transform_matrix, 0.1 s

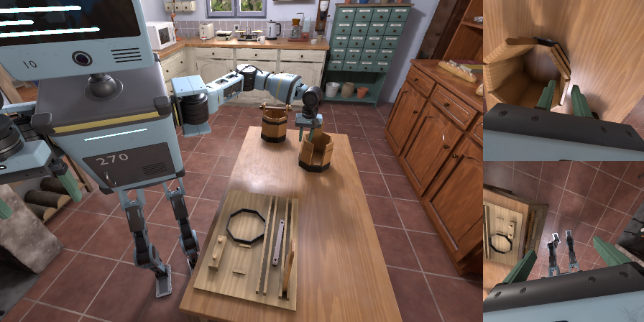R 417 -113 1185, 0 0 -100, 0 -100 0, 110. L 76 740 939, 0 0 -100, -50 -87 0, 32. Base. Camera 836 159 1510, -75 26 -61, 34 94 -2
right matrix: 1.000 -0.001 0.001 0.417 -0.001 -1.000 0.001 -0.113 0.001 -0.001 -1.000 1.185; gripper: 0.110
left matrix: 0.867 -0.499 -0.004 0.076 -0.499 -0.867 0.004 0.740 -0.005 -0.001 -1.000 0.939; gripper: 0.032
base: 0.000 0.000 0.000

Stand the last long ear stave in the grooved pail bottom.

left matrix: 0.867 -0.498 -0.004 0.078 -0.498 -0.867 0.002 0.739 -0.005 0.000 -1.000 0.962; gripper: 0.041
